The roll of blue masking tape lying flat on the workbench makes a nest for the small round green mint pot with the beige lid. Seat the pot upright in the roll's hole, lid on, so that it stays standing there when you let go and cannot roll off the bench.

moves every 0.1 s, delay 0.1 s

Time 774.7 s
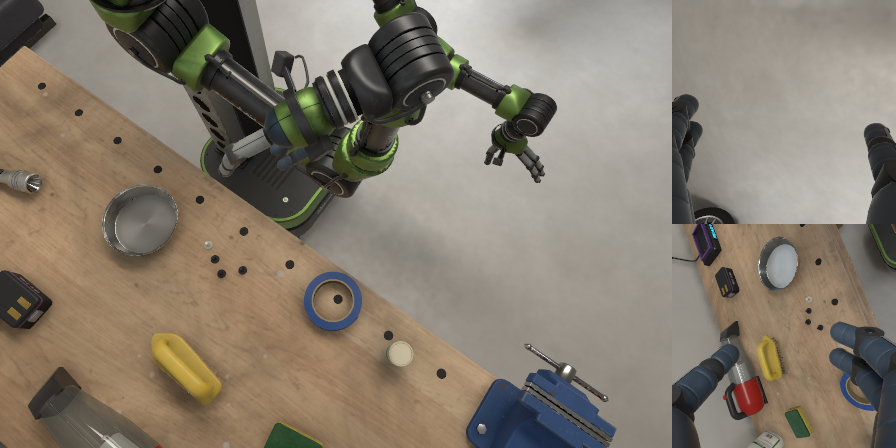C573 R472634315438578492566557550072t500455646i512544647m488544647e499682340 L621777380539588472429548551126t500575645i512426647m488426647e541714437

R532526466510476509500
R533527466511477508500
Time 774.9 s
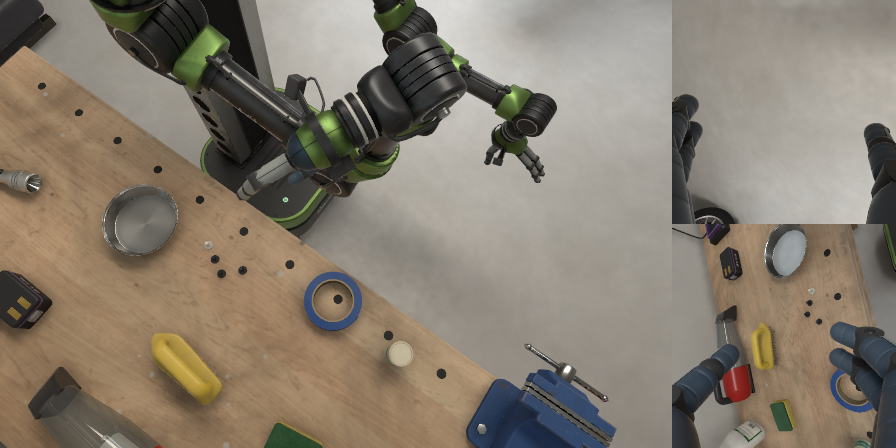C573 R477637310436576488556557560072t500455646i512544647m488544647e498685342 L621777380539588472429548551126t500575645i512426647m488426647e541714437

R534528466512477508500
R535529466512477507500
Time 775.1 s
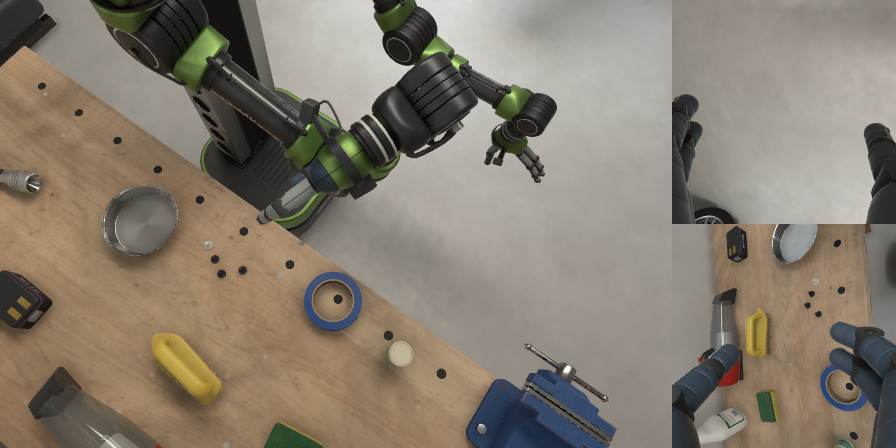C573 R482642304434573485545555570072t500455646i512544647m488544647e497688343 L621777380539588472429548551126t500575645i512426647m488426647e541714437

R536530466513477507500
R536531466513477507500
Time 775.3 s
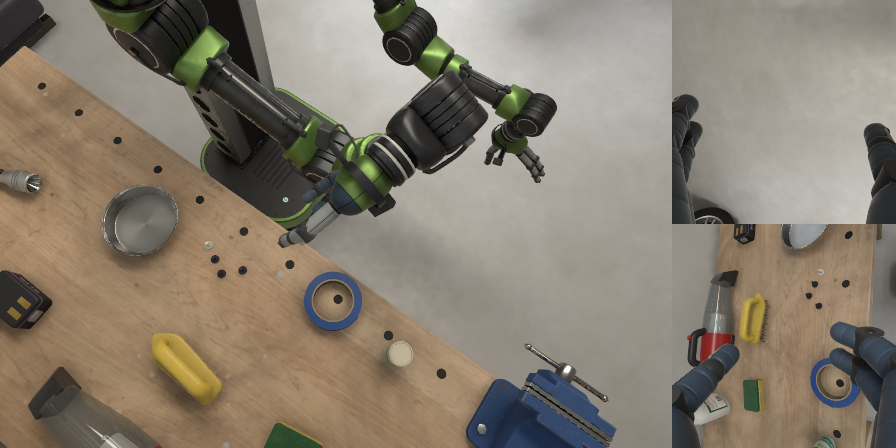C573 R488646299433572482534552579072t500455646i512544647m488544647e496691343 L621777380539588472429548551126t500575645i512426647m488426647e541714437

R536531466513477507500
R536531466513476506500
